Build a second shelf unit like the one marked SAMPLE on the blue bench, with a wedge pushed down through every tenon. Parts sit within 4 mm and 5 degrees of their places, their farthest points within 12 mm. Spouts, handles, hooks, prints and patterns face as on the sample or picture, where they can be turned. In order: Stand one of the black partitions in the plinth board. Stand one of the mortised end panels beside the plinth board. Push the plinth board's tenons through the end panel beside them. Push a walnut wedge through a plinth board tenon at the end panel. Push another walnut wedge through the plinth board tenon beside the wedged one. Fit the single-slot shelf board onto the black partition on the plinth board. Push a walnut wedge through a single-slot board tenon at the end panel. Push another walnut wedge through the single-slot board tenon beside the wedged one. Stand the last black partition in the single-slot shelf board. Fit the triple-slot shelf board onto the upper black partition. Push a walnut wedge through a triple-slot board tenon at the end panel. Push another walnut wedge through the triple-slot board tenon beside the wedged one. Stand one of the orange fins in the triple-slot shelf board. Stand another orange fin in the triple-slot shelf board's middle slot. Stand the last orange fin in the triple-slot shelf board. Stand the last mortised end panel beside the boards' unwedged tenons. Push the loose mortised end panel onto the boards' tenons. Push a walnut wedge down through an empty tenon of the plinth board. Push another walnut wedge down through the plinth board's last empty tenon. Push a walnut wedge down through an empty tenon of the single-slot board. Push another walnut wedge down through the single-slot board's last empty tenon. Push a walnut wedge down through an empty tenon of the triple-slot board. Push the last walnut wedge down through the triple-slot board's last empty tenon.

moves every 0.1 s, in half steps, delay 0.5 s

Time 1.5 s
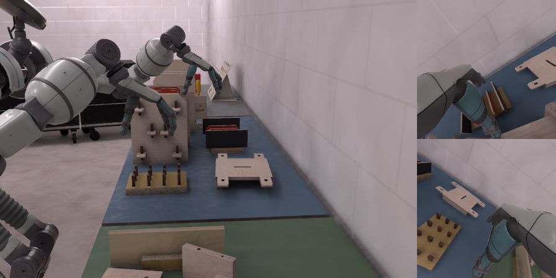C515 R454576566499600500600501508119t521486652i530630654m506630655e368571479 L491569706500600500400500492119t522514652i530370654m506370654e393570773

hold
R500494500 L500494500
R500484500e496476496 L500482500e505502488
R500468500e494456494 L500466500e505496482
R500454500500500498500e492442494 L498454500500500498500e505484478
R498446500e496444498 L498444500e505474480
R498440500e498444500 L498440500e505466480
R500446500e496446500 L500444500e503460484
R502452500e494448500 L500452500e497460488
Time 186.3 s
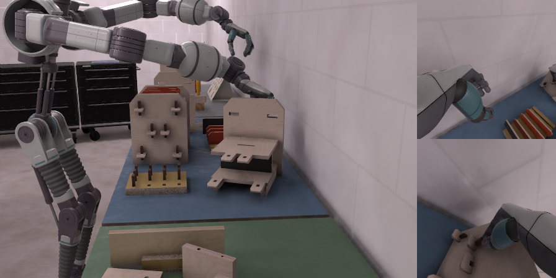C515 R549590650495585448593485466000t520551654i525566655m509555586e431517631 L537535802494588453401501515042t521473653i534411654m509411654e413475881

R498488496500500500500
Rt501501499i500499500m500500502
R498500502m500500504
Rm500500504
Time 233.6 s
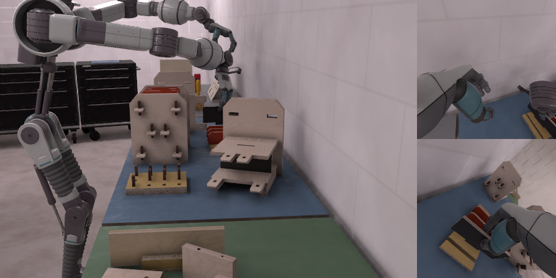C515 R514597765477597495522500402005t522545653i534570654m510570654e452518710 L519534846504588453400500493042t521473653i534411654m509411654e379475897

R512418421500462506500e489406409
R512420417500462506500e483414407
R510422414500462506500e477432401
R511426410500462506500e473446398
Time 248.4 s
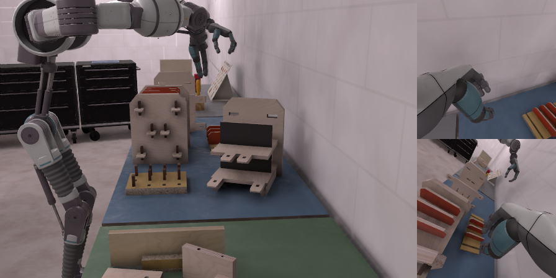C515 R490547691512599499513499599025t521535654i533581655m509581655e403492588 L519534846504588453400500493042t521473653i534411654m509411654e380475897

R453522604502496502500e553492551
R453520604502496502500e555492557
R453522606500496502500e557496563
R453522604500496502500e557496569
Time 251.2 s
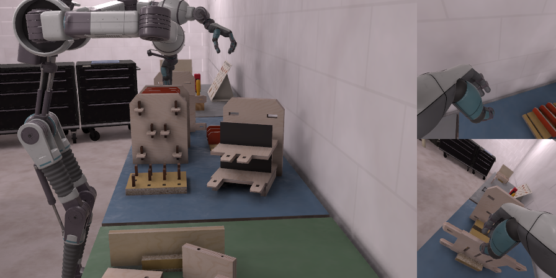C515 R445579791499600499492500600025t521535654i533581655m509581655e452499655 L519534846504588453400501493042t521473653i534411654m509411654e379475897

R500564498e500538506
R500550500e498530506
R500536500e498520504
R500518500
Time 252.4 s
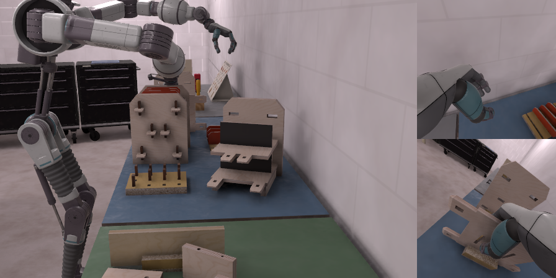C515 R444607791499600499492501600025t521535654i533581655m509581655e451514659 L519534846504588453400501493042t521473653i534411654m509411654e379475897

Ri500494500m500499499
Rt500509497i500497498m500496497
Rt502522493i499493497m500491495
Rt504532487i497488494m499486493
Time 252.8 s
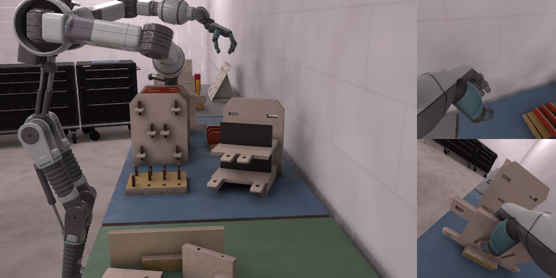C515 R444607791499600499492501600013t521542654i533575655m509574655e451514659 L519534846504588453400500493042t521473653i534411654m509411654e379475897

Rt504533487i497485494m498485493
Rm498484493
hold
hold
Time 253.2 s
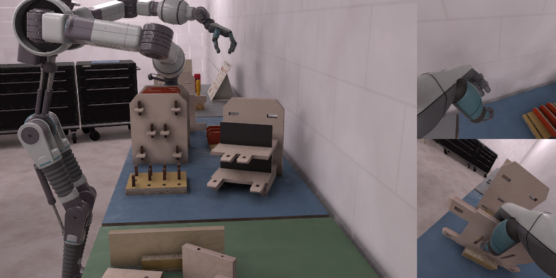C515 R444607791499600499492501600009t521541654i534571655m509571655e451514659 L519534846504588453400501493042t521473653i534411654m509411654e379475897

R502476500
R502452500
R500432500
R498424498500500498500e502452492
R498414498496498496500e504438498
R500406498492496494500e504428504
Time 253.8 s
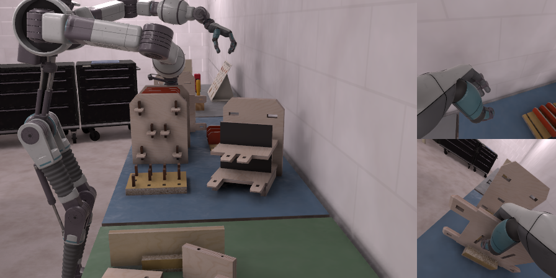C515 R444607791499600499492500600006t521545653i534571654m509571655e451515659 L519534846504588453400501493042t521473653i534411654m509411654e379475897

R500396496489492489500e501418510
R503388490487490487500e499408510
R503384482483488487500e496404508
R503386474483488487500e490406503
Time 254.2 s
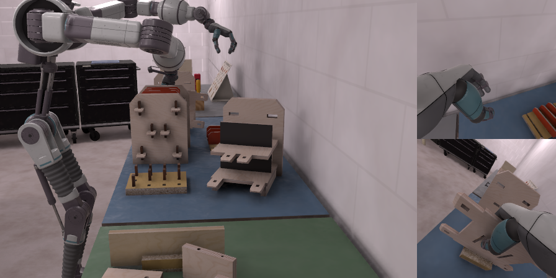C515 R445596791499600500492500600006t521545653i534571654m509571656e452508657 L519534846504588453400500493042t521473653i534411654m509411654e379475897

R508388464483488485500e484410495
R512392455481488485500e481414487
R515400445481488485500e477424479
R519404437481488485500e473428471
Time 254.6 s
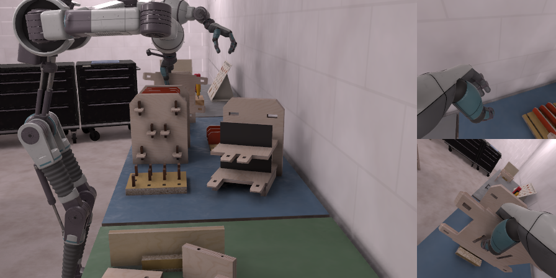C515 R445576789505600493487507599006t521545653i534571654m509571656e452493658 L519534846504588453400501493042t521473653i534411654m509411654e379475897

R522412427481488485500e470436460
R522422419481488485500e468444454
R525430411481488485500e465452446
R527436407483488485500m499483491e463462442
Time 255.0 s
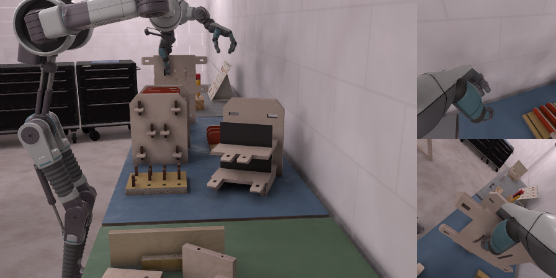C515 R447554782515597482480521596006t521545653i534571654m509571656e449475656 L519534846504588453400500493042t521473653i534411654m509411654e380475897

R529444401483488487500e461470438
R529454397483490487500e459476436
R531460395483490487500e457482432
R531464393485490487500e455488434
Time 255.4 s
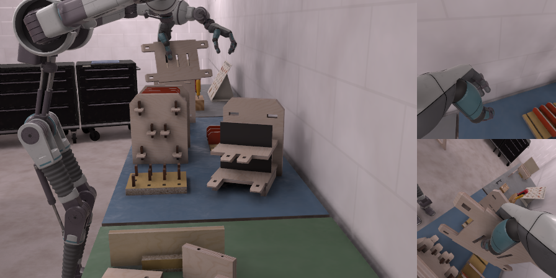C515 R451536767527592472475534590006t521545653i534571654m509572656e443463648 L519535846504588453400500493042t521473653i534411654m509411654e380475897

R532472391485490487500e454496428
R534478390485492487500e454502430
R534482390485492489500e453508432
R534486390487492489500e450514427
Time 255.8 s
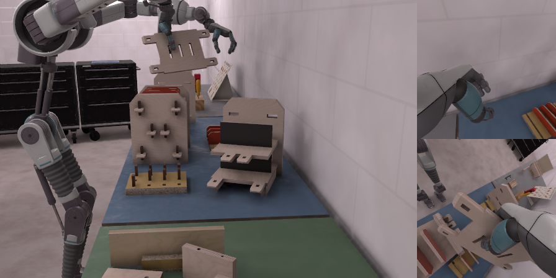C515 R457525748537586465471546584006t521545653i534571654m510572656e436457636 L519535846504588453400500493042t521473653i534411654m509411654e380475897

R534488390487492489500e448516429
R532494387487494489500e447522431
R532494387487494489500t506531487m498482490e445524433
R534498388489494489500e443530433
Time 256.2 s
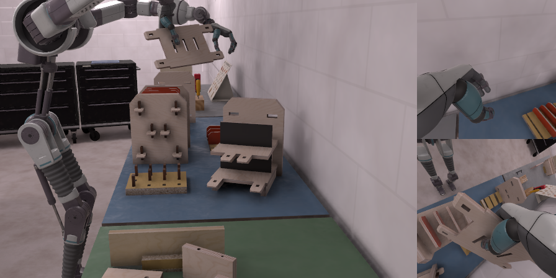C515 R464519726547579460469557576006t521545653i534571654m510572656e426456621 L519534846504588453400501493042t521473653i534411654m509411654e379475897

R534500388489492489500e443534437
R534504388487492489500e443534441
R534506388487492489500e443536445
R534508388487492489500e443536449
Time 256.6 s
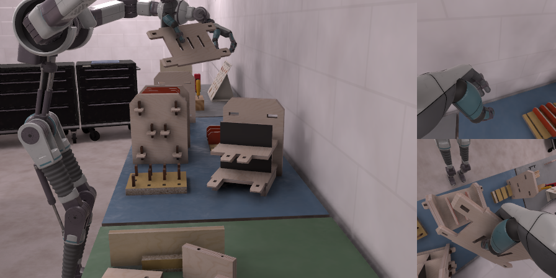C515 R471516701555571456469566568006t521545653i534571654m510572656e413461604 L519534846504588453400501493042t521473653i534411654m509411654e379475897

R534514388487492489500e442540451
R536516390487492487500e442538455
R536518390487492487500m496480489e444542459
R536520390487492487500e444544461
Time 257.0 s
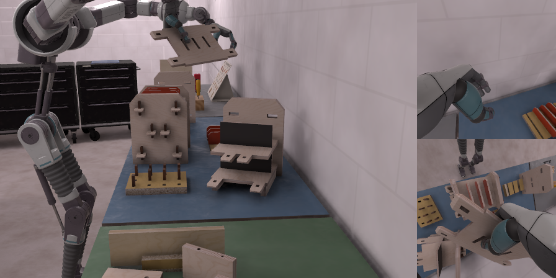C515 R477517681561565455469572562006t521545653i534570654m511573656e404467594 L519534846504588453400500493042t521473653i534411654m509411654e379475897

R534526392487492487500e444540465
R536530392485490487500
R535534394485490485500
R535540394485490485500
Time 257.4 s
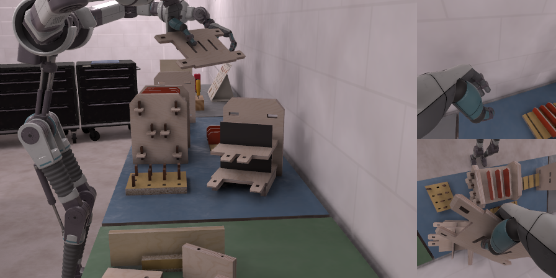C515 R485519658568557454471579554006t521545653i534570654m511573656e393474585 L519534846504588453400501493042t521473653i534411654m509411654e379475897

R537546398485490485500
R537550400483488485500
R537560404483488485500t507531487
R537566408483488485500
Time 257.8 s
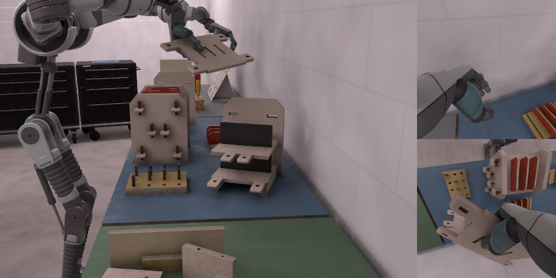C515 R492523637575547453474586544006t521545653i534570654m510573655e382482578 L519534846504588453400501493042t521473653i534411654m509411654e379474897

R536572414481488483500
R536578418481486483500
R534588424481486483500
R534594432483486483500
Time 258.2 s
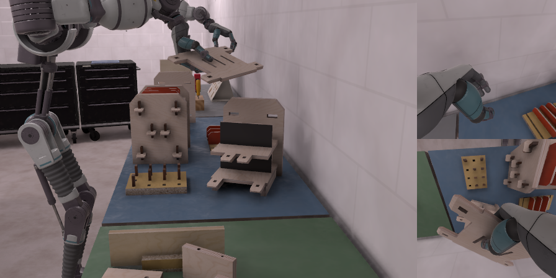C515 R500532616582535455479592533006t521545653i534570654m510572655e373490573 L519534846504588453400501493042t521473653i534411654m509411654e379475897

R531600442483486483500e504510500
R529600451483486485500
R526590467485488487500
R519580483488490491500
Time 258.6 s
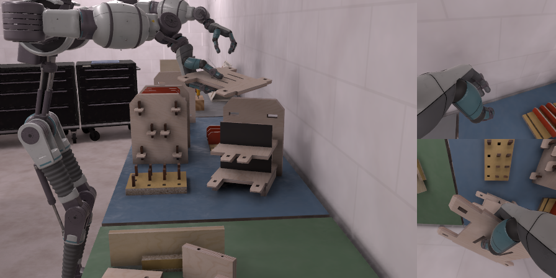C515 R508546598589521459486597519006t521545653i534570654m510572655e367496571 L519534846504588453400501493042t521473653i534411654m509411654e379475897

R512554501492494494500
R507532512
R503514512
R500504506500500500500t508531487
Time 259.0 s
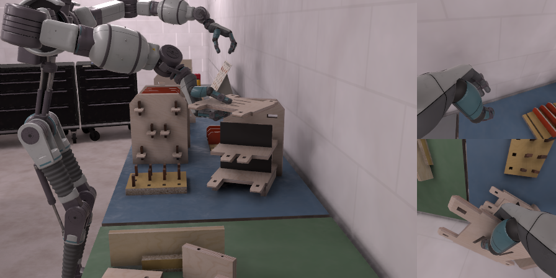C515 R515564586594506465495600506006t521545653i534570654m510573655e368499571 L519534846504588453400501493042t521473653i534411654m509411654e379475897

hold
hold
hold
R502504506504496498500
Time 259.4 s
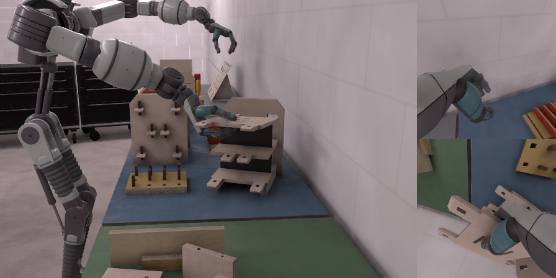C515 R518576585595500469500600499006t521545653i534570654m510572655e373501573 L519534846504588453400500493042t521473653i534411654m509411654e379475897

R501508512508492498500
R501514516510490497500
R501512516510488497500
R501512512508490498500
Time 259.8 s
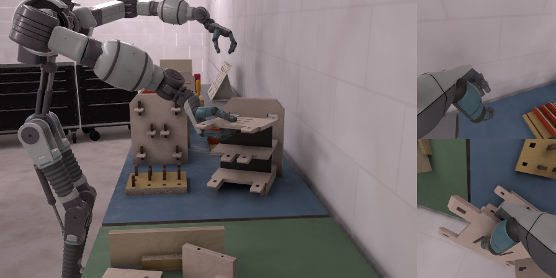C515 R518577585595500469499600499006t521545653i534570654m510572655e374501573 L519534846504588453400500493042t521473653i534411654m509411654e379475897

R502506508506494498500
R502502506504496498500
hold
hold
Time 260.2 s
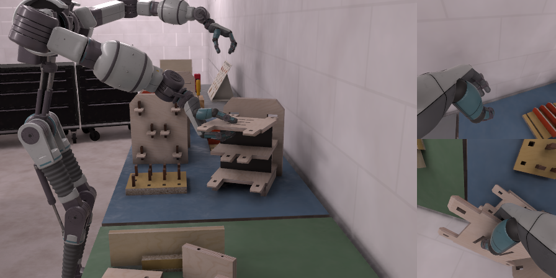C515 R519579587596501473500600503006t521545653i534570654m510572655e373501573 L519534846504588453400500493042t521473653i534411654m509411654e379475897

hold
hold
hold
R502498506
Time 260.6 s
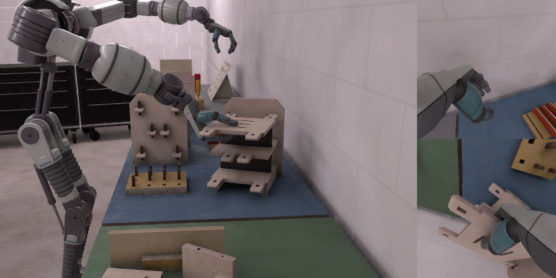C515 R519581589598501478501600507006t521545653i534570654m510572655e373501573 L519534846504588453400500493042t521473653i534411654m509411654e379475897

R503500512
R505500518
R505498518
R505496518t509531487
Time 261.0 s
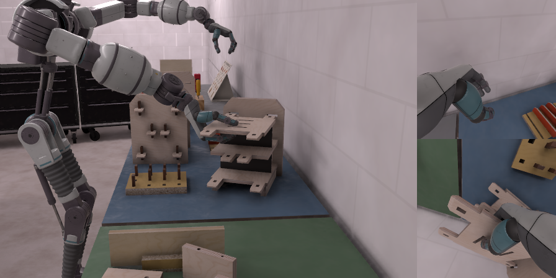C515 R519581590598501479501600507006t521545653i534570654m510572655e373501573 L519534846504588453400500493042t521473653i534411654m509411654e379475897

R503496518
R505498520500500498500
R507498524
R508496530e520492507
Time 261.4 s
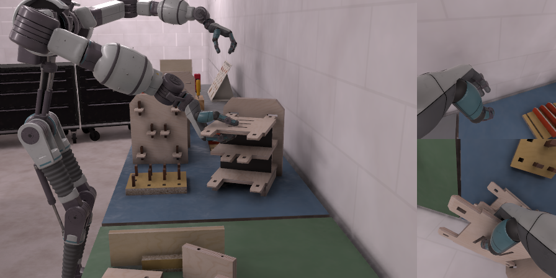C515 R520581591598501478501600507006t521545653i534570654m510572655e374501573 L519534846504588453400500493042t521473653i534411654m509411654e379475897

R510494535
R510494535
R508496534500500500500
R508496532
